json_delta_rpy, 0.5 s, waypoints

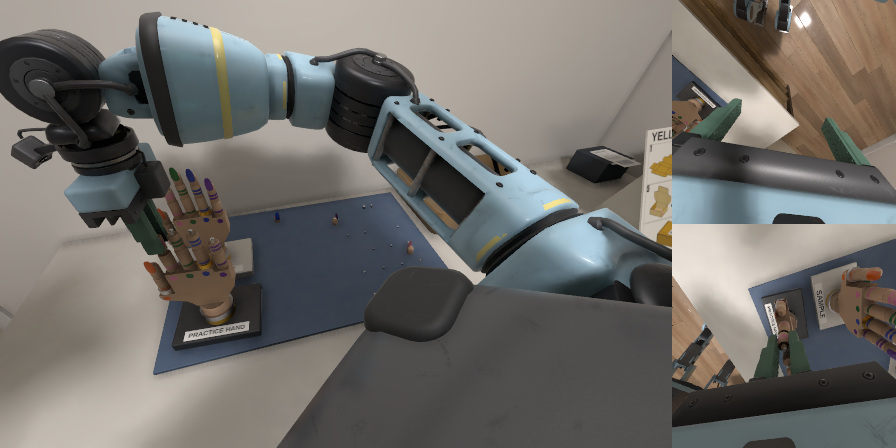R 551 -135 220, 1 0 -100, 75 -66 1, 15. L 322 174 366, 0 0 -100, 0 100 0, 110. Base. Head -52 40. Camera 177 -67 487, 47 -61 -64, -79 -61 0

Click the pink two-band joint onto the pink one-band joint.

{"right": {"position": {"x": 0.1, "y": -1.2, "z": -13.3}, "rotation": {"roll": 0.0, "pitch": 0.5, "yaw": 0.0}, "grip": 0.00}, "left": {"position": {"x": 0.3, "y": 0.0, "z": 0.0}, "rotation": {"roll": 0.1, "pitch": 0.1, "yaw": 0.0}}, "base": {"forward": 0.1, "left": 0.3, "turn_left": 0.0}}
